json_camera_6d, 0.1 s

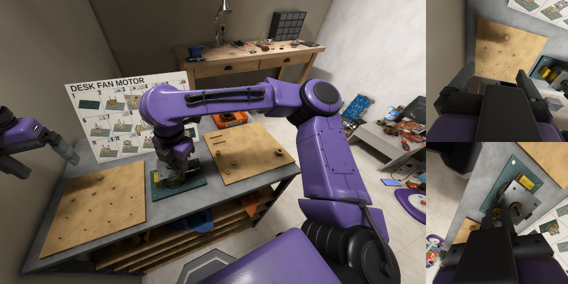R -101 76 435, 0 70 72, -90 -32 31, 20. L -415 59 361, 0 70 72, 92 -28 27, 94. Base. Head -23 46. Camera 477, 0 -70 -72
{"right": {"position": [-0.101, 0.076, 0.435], "rotation": [-0.444, 0.641, -0.626, -0.896, -0.319, 0.309], "gripper": 0.020}, "left": {"position": [-0.415, 0.059, 0.361], "rotation": [-0.390, -0.661, 0.641, 0.921, -0.281, 0.271], "gripper": 0.094}, "base": [0.000, 0.000, 0.000], "head": [-0.401, 0.801]}

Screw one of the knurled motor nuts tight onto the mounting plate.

{"right": {"position": [-0.101, 0.076, 0.435], "rotation": [-0.902, 0.310, -0.301, -0.432, -0.646, 0.629], "gripper": 0.000}, "left": {"position": [-0.415, 0.059, 0.361], "rotation": [-0.390, -0.661, 0.641, 0.921, -0.281, 0.271], "gripper": 0.094}, "base": [0.000, 0.000, 0.000], "head": [-0.400, 0.801]}
